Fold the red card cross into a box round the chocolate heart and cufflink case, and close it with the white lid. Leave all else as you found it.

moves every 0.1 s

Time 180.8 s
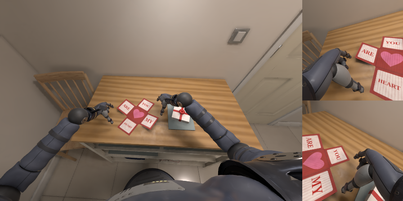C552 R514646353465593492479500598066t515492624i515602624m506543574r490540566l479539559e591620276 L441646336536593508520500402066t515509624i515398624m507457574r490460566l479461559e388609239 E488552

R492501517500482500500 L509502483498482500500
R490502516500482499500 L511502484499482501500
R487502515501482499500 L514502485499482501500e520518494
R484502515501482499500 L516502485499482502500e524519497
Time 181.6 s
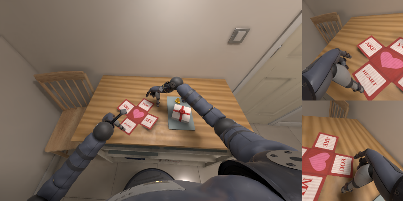C552 R501647366476594477430500572066t515492624i515602624m506543574r490540566l479539559e581611298 L453647323525594523569499428066t515509624i515398624m507457574r490460566l479461559e409625233 E488552

R483503515502483499500 L518503485499482502500e534514501
R483502515501484499500 L517503486499483502500
R486501511501487499500 L513502489499487501500
R493500505501493499500 L506501494
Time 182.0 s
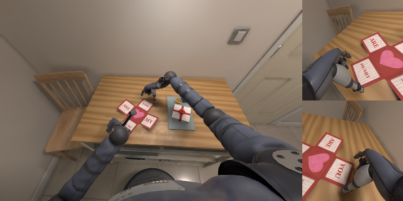C552 R495648372483595474416500555066t515492624i515602624m506543574r490540566l479539559e569606307 L459648318517595526584500445066t515509624i515398624m507457574r490460566l479461559e422630233 E488552

L502501498499499500500
hold
hold
R501509499 L500508499
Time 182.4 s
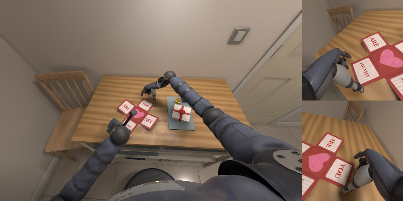C552 R495649372483595474416500554066t515492624i515602624m506543574r490540566l479539559e569605308 L460649318517595526584500445066t515509624i515398624m507457574r490460566l479461559e423630233 E488552

R502517498 L501516498
R501517497 L501517498
R500513499 L500514499
R500509500 L500509499
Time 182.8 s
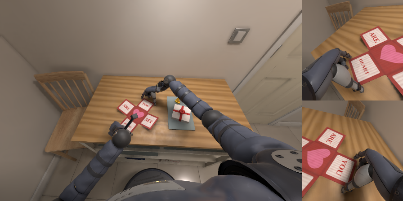C552 R495655371483595474416500554066t515492624i515602624m506543574r490540566l479539559e568607307 L460655317517595526584499445066t515509624i515398624m507457574r490460566l479461559e423631230 E488552

R500505500 L500505500
L500502500
R500501500
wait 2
Rt500505500i500493501 Lt500495501i500507502
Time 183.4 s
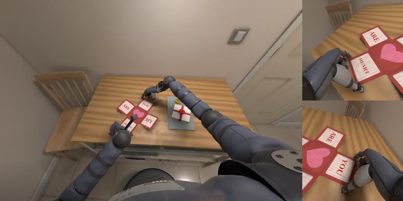C552 R495656371483595474416500554067t515491624i515602624m506543574r490540566l479539559e567607306 L460656317517595526584499445066t515509624i515397624m507457574r490460566l479461559e423631230 E488552

Rt500513500i500485501 Lt500487500i500515501
hold
Rt500505501i500497501 Lt500491500i500506500
Rt499509501i500491501m500500499r500500499 Lt499493501i500507501m500500499r500500499
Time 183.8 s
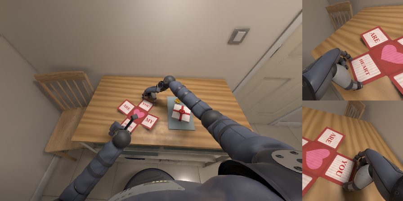C552 R495656371483595474416500554052t516501625i515591626m506543574r490540566l479539559e567607307 L460656317517595526584500445051t516499624i515408625m507457574r490460566l479461559e423631230 E488552

Rt500513500i501487500m500500497r500500497l500501498 Lt499488501i500513501m500500497r500500497l500500498
Rt500514500i501486499l501500497 Lt499487500i500514500
Rt500515500i501485499m500500497r500500497l501500497 Lt500486500i501514500m500500497r500500497l501500497
Rt500516500i501484500m500500497r500500497l501501498 Lt500485500i501515500m500500497r500500497
Rt500518500i501483500m500500497r500500497l500500498 Lt500483500i501517500m500500497r500500497l501499498
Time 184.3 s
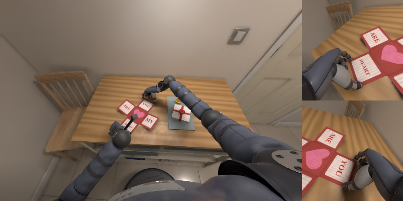C552 R495656372483595474416500554051t516501624i516590625m506543570r490540562l479539556e567607307 L460656317517595526584500445050t516498624i515409625m507457570r490460563l479461556e423631230 E488552

Rt500519500i501482500m500500497r500500497l500500498 Lt500482500i501518500m500500497r500500497l500500498
hold
Ri501481500m500500497r500501497l500501498 Lt500481500m500500497r500499497l500500498
R500502499 L500502501499500501500
R500497499502500499500m500500497l500501498 L501498502497500502500m500500497r500499498l500499498
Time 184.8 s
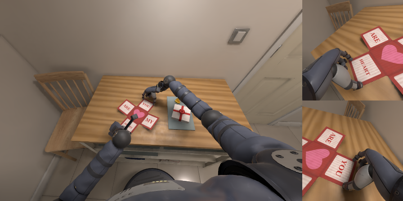C552 R495656371483595474416500555051t516501624i516590625m506544566r491541558l479540553e568607307 L460656317517595525584500445050t516498624i516409626m507457566r490460559l479460553e423631230 E488552

R499492499505500497500r499501498 L501492502496500503500e504499514
R498488498506500496500 L502487502495500504500m500499498r500499498l500499498
R498487497505500496500m500501498r499501499l500501499 L502486502494500504500
R498489496505500496500 L502489503494500504500
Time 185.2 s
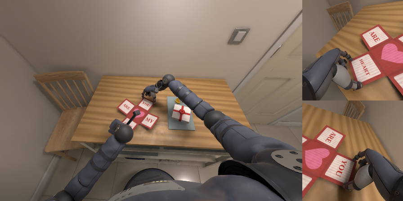C552 R495652371489598482416500555051t515501624i516590626m506544564r490542556l478541552e570607306 L460651317512598518584500445050t515498624i515409625m507456563r490459557l478459551e426631237 E488552

R497491496506500497500 L502491504495500504500m500499499r500498499l500499499
R497492496506500497500i501481499m500501500r500502499 L503491505495500504500
R497491495505499496500 L504491505494500504500
R496492495505499496500 L504492506494501503500e514499515
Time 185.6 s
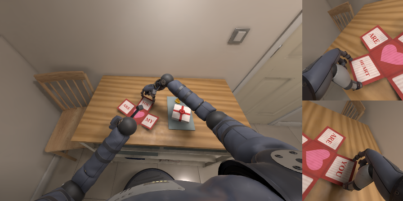C552 R494648369494599491416500555052t515501624i515590625m506545563r490543556l478541551e573607305 L461648319506599509584500446051t514498624i515409626m507455563r490457556l478458550e430630244 E488552

R496492495505500497500 L504492506495501503500e520501509
R497493495505500497500 L504493505495500504500e528502503
R497494495505500497500 L504494504495500503500e533503499
R497496495504500497500 L503496504496500503500e530502499
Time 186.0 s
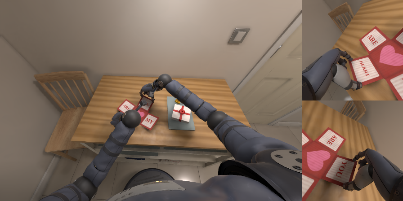C552 R493645368499600498416500555052t515501624i515590625m506545563r490543556l478541551e574607305 L462645321501600502584500445051t514498624i515409625m507455563r490457556l478458550e441631246 E488552

R497497495504500497500 L503497504496500503500e523500501
R497497496503500498500 L502498504497500502500e517499502
R498499498502500499500 Le512500500
R501502501499500501500 L499502499502500499500
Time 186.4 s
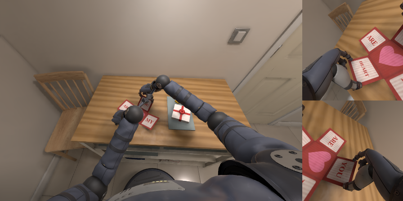C552 R492644366502600504416500555052t515501624i515590625m506545563r490543556l478541551e574608304 L463643322498600496584500445051t514498624i516409626m507455563r490457556l478458550e449630247 E488552

R503505505495500503500 L497505495505500497500e491503488
R504508507493500504500 L495508493506500496500e486504482
R504509507492500505500 L495509493507500495500e487505478
R505510506492500505500 L495510493508500495500e486504478
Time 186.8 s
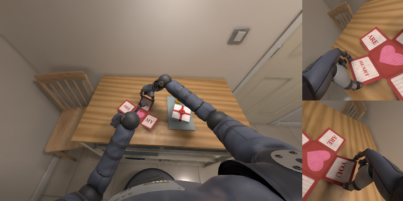C552 R493647369497600494416500555052t515501624i516590625m506545563r490543556l478541551e573607305 L462647320504600505584500445050t515498624i516409626m507455563r490457556l478458550e445632240 E488552

R504510506493500505500 L496511494508500495500e484503480
R502506504 L498507496e490501488
R501502501499500501500 Le497500496
hold
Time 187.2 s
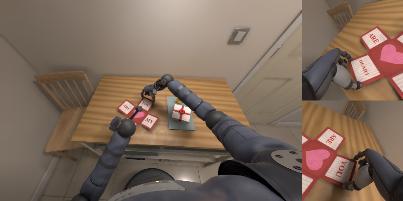C552 R494650370492599488416500554052t515501624i516590625m506545563r490543556l478541551e572607305 L461649318508599512583500445050t515498625i516409626m507455563r490457556l478458550e440633234 E488552

hold
R500500500
hold
hold
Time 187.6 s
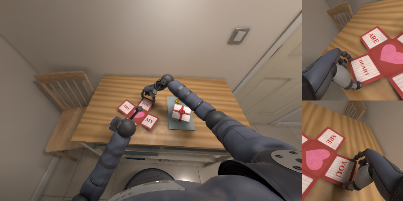C552 R494650370492599488416500555052t515501624i516590625m506545563r490543556l478541551e572607305 L461650318508599512583500445050t515498625i516409626m507455563r490457556l478458550e440633234 E488552

hold
hold
hold
hold
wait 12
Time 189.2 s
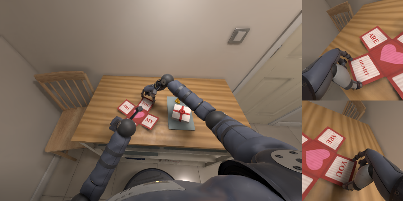C552 R494650370492599488416500555052t515501624i516590625m506545563r490543556l478541551e572607305 L461649318508599512583500445050t515498625i516409626m507455563r490457556l478458550e440633234 E488552

hold
hold
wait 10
Rt500513501i500488501m500499502r500499502l500500501 Lt501488501i500512501m500501502r499501502l500501501
Rt500501502i500501502m500499506r500499504l501498505 Lt500500502i499500502m500501506r500501504l501502505
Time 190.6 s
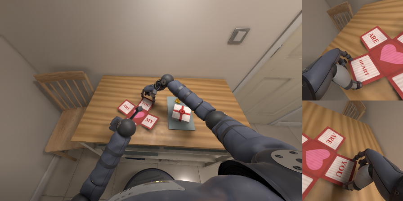C552 R494650370492599488416500555051t515501625i516590626m506545564r490543557l478541552e572607305 L461649318508599512583500445050t515497625i516409626m507456564r490458557l478459551e440633234 E488552

Rt500492500i500508501m500497509r500496507 Lt500509500i499490500m500501510r500503507l500501506
Rt500489499i500512499m500499509r500498508l501498506 Lt500512498i499488498m500501509r500502508l501502507
Rr500499505l500499504 Lt500510498m500500506r500501505
Rr500501503l500500503 Li500496499r500500503l501501503
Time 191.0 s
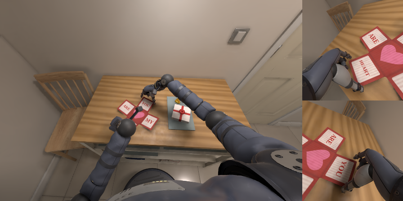C552 R494650370492599488416500555066t515491624i516601625m506543574r490540565l479539558e572607305 L461649318508599512584500445066t515509624i515398625m507457574r490460565l479461559e440633234 E488552

Rr500500502 Lt500501500
R500498500 Lr500500501
R501487500 L497496495i500501500
R502473500 L493492489501500500500
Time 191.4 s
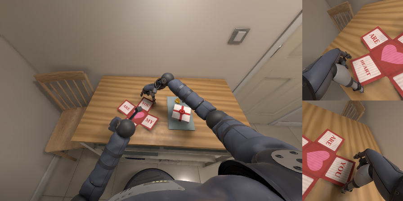C552 R495646370492599488416500555067t515491624i516602625m506543574r490540566l478539559e572607306 L460648317508599512584500445066t515509624i515398625m507456574r490460566l479461559e440633233 E488552

R508472500500505502500 L491495487505500497500
R514478499499509504500 L491501487508500494500
R512488499499507503500 L495502492506500496500
hold
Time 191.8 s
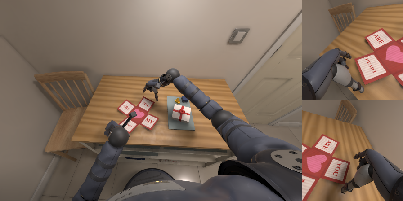C552 R499638370487598488422497562067t515491624i516602625m506543574r490540566l478539559e578606305 L457648313513597520584500445066t515508624i515398625m507456574r490460566l479461559e436633225 E488552

R501501501 L500500501
R500501501
R501499500500501500500t500504500i500495500 L499500499501500499500t500497500i500505501
R512496499500506502500t500512500i500487500 L498504496506500496500t500488500i500514501
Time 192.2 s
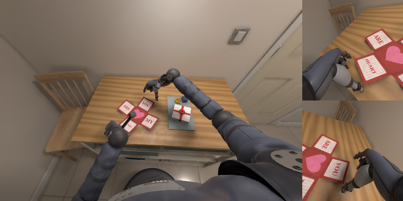C552 R499638370486598488423497564062t515494624i516599625m506543574r490540566l478539559e578606305 L457648313515596522584500445062t515506624i515401625m507456574r490460566l479461559e435633224 E488552

R525494499499513505500t500512500i500487500e525502487 L496508493511500493500t500488500i500514500
R533494499499516507500t500511500i500489500 L495510491514500491500t500489500i500511500
R534494500499516507500i499494500 L495510492513500491500t500499500i500501500
R525497500499516507500t500502500i500498500 L497506495508500494500t500492500i500507500m500500499r500500499l500500499
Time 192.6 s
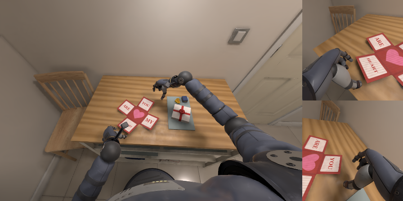C552 R511635370476597491438492578044t515506624i515586625m506543574r490540566l478539559e590607298 L456651311525589538584500445045t515495625i515414626m507456574r490460566l479461559e428631209 E488552

R516500500499517507500t500506500i500494500m500500499r500500499 Lt500499500i501500500m499500500r500500501l500500501
R513501500498517506500t500502500i500499500m500500501r500501500 Lt500493500i500506500m500500499r500500499l500500499
R515500500498516506500t500505500i500495500m500501500r500500499 Lt500499500i500499500m500500501r500500501l500500501
R517500499499516507500t499500500i500502500m500500501r500500501 Lt500497500i500505500m501500500r500500499l501500500
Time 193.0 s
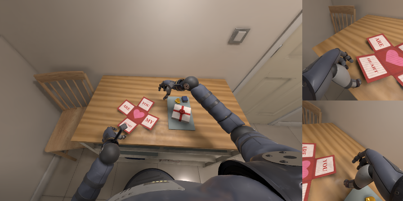C552 R518635370464593496461489591039t515509624i515582625m506543574r490541566l478539559e595610289 L456652310527588540584500445038t515490625i515418626m506456574r490460566l479461559e428630207 E488552

R518501499499517507500 Lt500501500i500498500m500500501r500500501
R519501499499517506500t500499500 Lt500501500
R519501499499516506500
R518501499499516506500 L500500500501500500500
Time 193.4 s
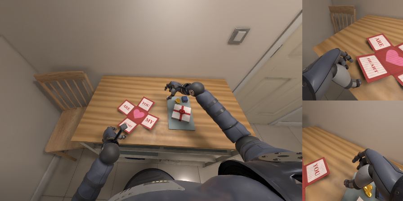C552 R527635370454589506490488599039t515509624i515584625m506543575r490540567l478539559e598614281 L456652310527588540584500445039t515491625i515416626m506456575r490460566l479461560e428630207 E488552

R518501499499516507500
R518500499499516507500
R518500499499517506500
R518501499499517506500
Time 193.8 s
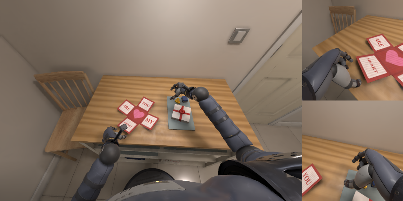C552 R534635371449584516513489599039t515509624i515584625m506543575r490540567l478539559e597618272 L456652310527587541584500445039t515491625i515416626m506456575r490460566l479461560e428630207 E488552

R518501499499516507500
R516501499499516507500
R514501499499516506500
R512501499498517506500
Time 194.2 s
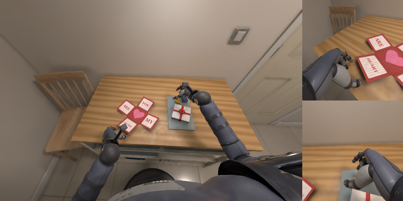C552 R541635371446579528538493592039t515509624i515584625m506543575r490540567l478539559e592623265 L456652310527587541584500445039t515491625i515416626m506456575r490460566l479461560e428630207 E488552

R512501498498516506500 L499500500
R521503497499512505500
R533506496500509503500
R536507495500506502500
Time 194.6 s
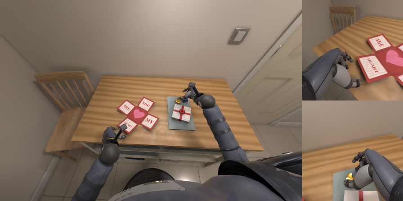C552 R553637369446575538556499583039t515509624i515584625m506543575r490540567l478539559e590626258 L455652310527587541584500445039t515491625i515416626m506456575r490460566l479461560e428630207 E489552

R533508494500504502500
R527508495500503501500
R521507496500503501500e511495490
R512503497e507496494 Le498499502
